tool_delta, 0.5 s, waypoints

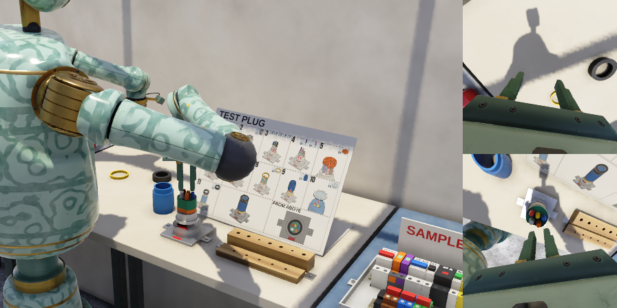R -99 598 1295, 0 100 0, 100 0 3, 17. L -296 672 1789, -1 100 1, 36 1 -93, 64. Base. Camera 748, 1 37 93, 100 -2 0

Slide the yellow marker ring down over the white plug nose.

R482523499500500500500 L480520502500500499521 B500500500
